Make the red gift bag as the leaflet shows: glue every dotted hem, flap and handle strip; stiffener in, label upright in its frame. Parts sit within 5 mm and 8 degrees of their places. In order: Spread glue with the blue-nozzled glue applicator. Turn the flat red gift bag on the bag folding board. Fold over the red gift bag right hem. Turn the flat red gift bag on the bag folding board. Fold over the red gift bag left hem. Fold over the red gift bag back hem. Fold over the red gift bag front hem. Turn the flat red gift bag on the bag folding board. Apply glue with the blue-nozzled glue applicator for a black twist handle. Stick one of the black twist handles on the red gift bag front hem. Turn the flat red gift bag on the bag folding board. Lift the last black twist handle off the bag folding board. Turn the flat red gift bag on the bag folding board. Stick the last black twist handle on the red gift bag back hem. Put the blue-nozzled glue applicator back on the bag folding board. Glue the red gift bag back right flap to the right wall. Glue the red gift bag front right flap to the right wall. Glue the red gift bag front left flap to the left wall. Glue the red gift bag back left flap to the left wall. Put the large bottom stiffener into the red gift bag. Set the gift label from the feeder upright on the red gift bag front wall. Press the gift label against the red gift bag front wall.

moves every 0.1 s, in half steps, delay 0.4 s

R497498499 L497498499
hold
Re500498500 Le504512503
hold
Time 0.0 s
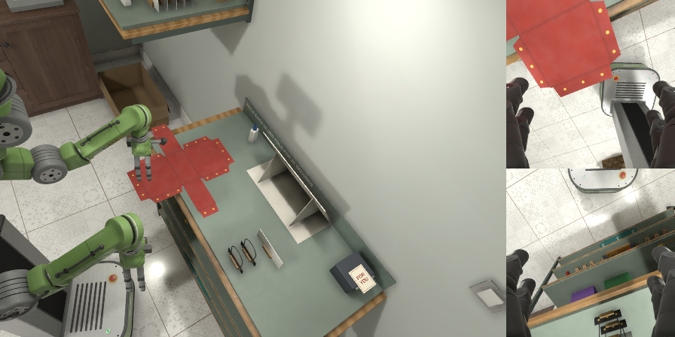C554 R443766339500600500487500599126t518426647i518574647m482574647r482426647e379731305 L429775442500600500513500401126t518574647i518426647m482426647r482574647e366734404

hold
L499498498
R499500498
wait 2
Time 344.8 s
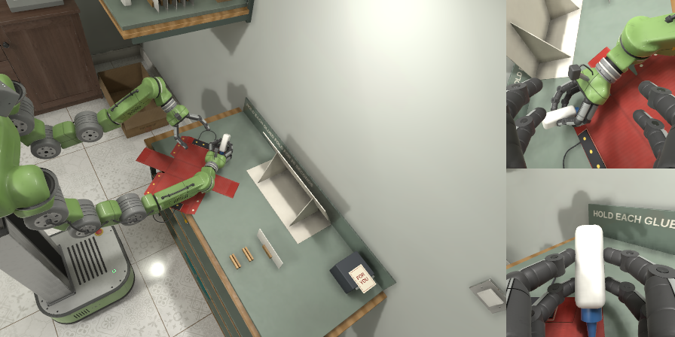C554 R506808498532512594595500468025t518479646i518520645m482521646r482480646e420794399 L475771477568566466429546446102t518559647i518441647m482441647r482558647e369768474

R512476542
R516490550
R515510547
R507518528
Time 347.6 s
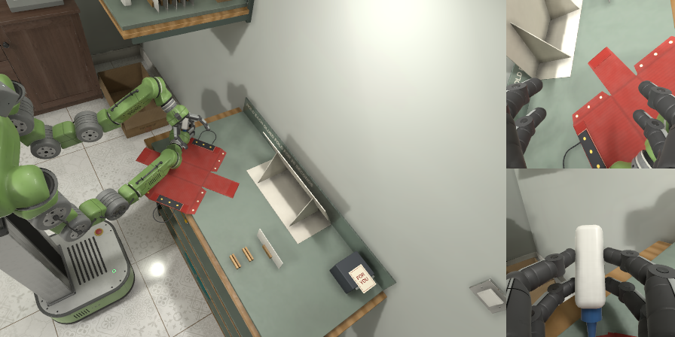C554 R459808528515512598599500485025t518479646i518520645m482521646r482480646e401799406 L475771477567566466429546447102t518559647i518441647m482441647r482558647e370768474

R477476458500482500500
R473492447500478500500
R474508448500478500500
R484516468502484499500
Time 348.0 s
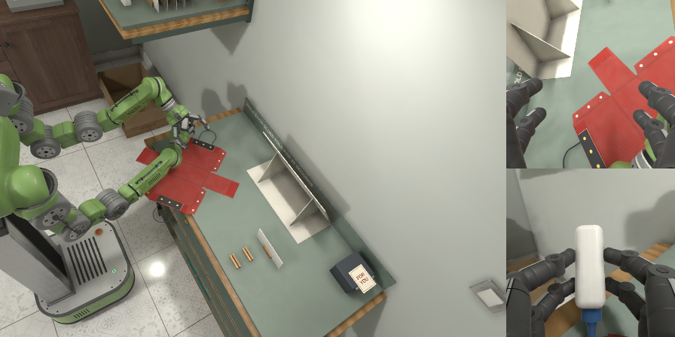C554 R458806527514512598599500486025t518479646i518520645m482521646r482480646e401799406 L475771477568565466429546446102t518559647i518441647m482441647r482558647e370768474

R493516488
R499514498
hold
R497492499
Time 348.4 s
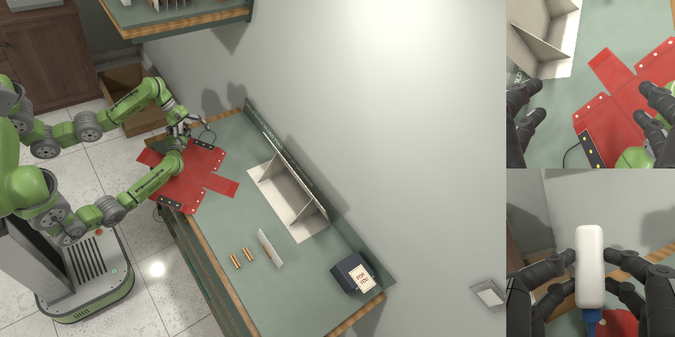C554 R453805517499513599600500501025t518479646i518520645m482521646r482480646e400801400 L475771477568565466429546447102t518559647i518441647m482441647r482558647e370768474

R496482497
hold
R499494498
hold
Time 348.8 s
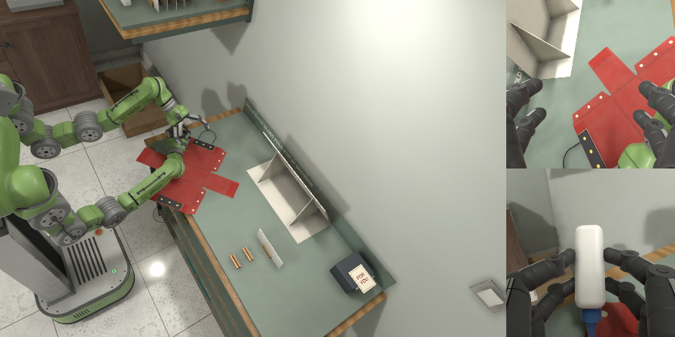C554 R452808517498512599600500502025t518479646i518520645m482521646r482480646e400802399 L475771477568565466429546446102t518559647i518441647m482441647r482558647e370768474

hold
R487486477500490500500t500512495i500483493r500517494
R477478454500482500500
R472490445500478500500
R474510448500476500500
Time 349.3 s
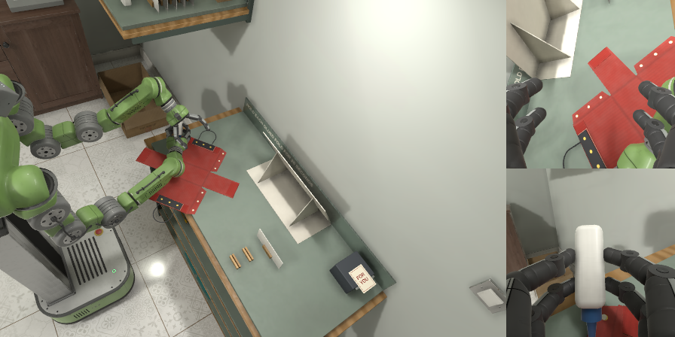C554 R452806517498512599600500502025t518479646i518520645m482521646r482480646e400802399 L475771477568565466429546447102t518559647i518441647m482441647r482558647e370768474

R484518468
R493520488
R496516497500498500500
hold
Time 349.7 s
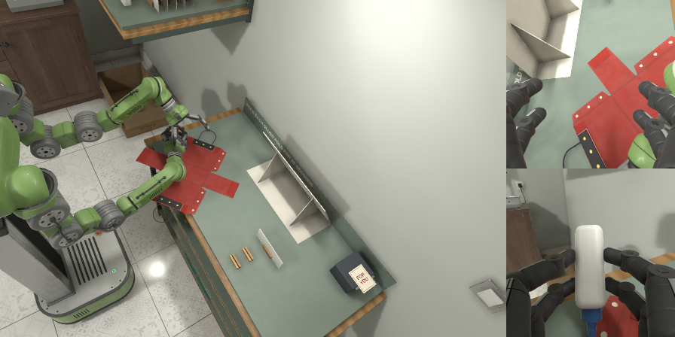C554 R448804508485512598599500515025t518479645i518519645m482521646r482480646e399803395 L475771477568565466429546447102t518559647i518441647m482441647r482558647e370768474

R497492499
R496482493500498500500
R481476462500484500500
R468474431500472500500
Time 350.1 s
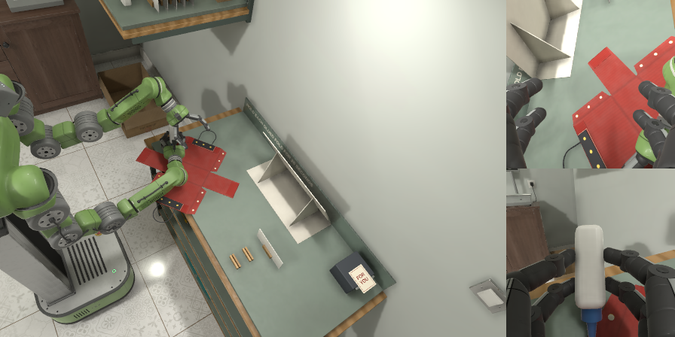C554 R446808505481512597598500519025t518479645i518519645m482521646r482480646e399804394 L475771477568566466429546446102t518559647i518441647m482441647r482558647e370768474

R462476416500466500500
R460480412500464500500
R459494413500462500500
R459508413500462500500
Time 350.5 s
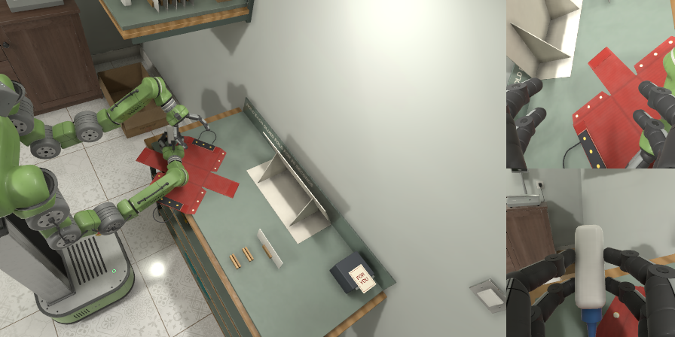C554 R444804500474512596596500527025t518479645i518519645m482521646r482480646e400803393 L475771477568565466429546447102t518559647i518441647m482441647r482558647e370768474

R460516415500462500500
R463520420500464500500
R475522450500476500500
R489520481
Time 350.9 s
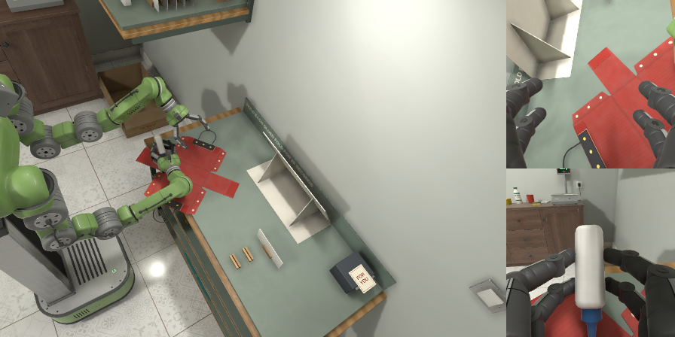C554 R435802481451513586587500550025t518479645i518519645m482521646r482480646e400803388 L475771477568565466429546447102t518559647i518441647m482441647r482558647e370768474

R496514497
R498508501
hold
R497498499
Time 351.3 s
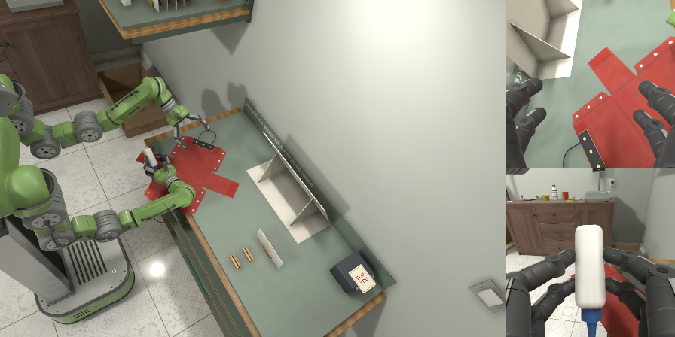C554 R428807468435513575576500565025t518479645i518519645m482521646r482480646e400803385 L475771477568566466429546447102t518559647i518441647m482441647r482558647e370768474

R497488499
R495480496
R490476478
R483478457
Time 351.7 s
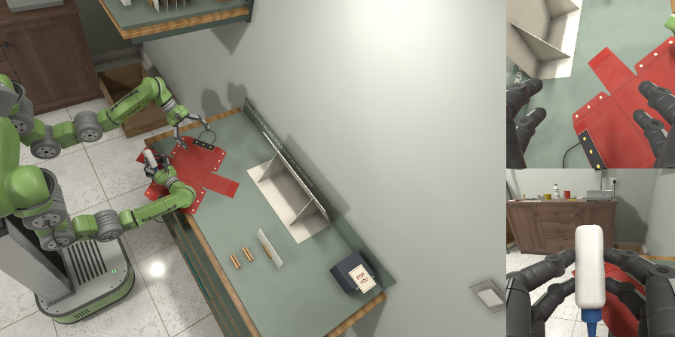C554 R428808468434513574575500566025t518479645i518519645m482521646r482480646e401803385 L475771477568566466429546447102t518559647i518441647m482441647r482558647e370768474

R480492447
R481510449
R487518468
R494520490
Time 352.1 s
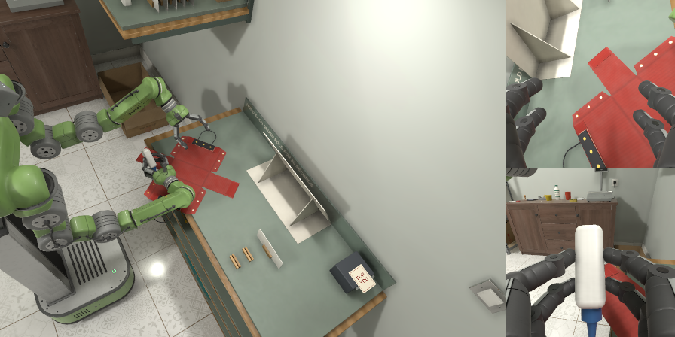C554 R427804465435513575575500566025t518479645i518519645m482521646r482480646e400803384 L475771477567566466429546447102t518559647i518441647m482441647r482558647e370768474

R500514500
R500506500
R497494499
R495482496
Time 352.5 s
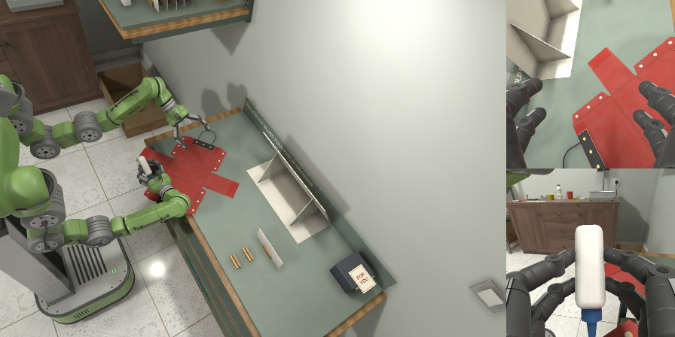C554 R424806457435513575575500566025t518479645i518519645m482521646r482480646e394804380 L475771477568565466429546447102t518559647i518441647m482441647r482558647e370768474

R490474478
R484476459
R480494447
R479510450
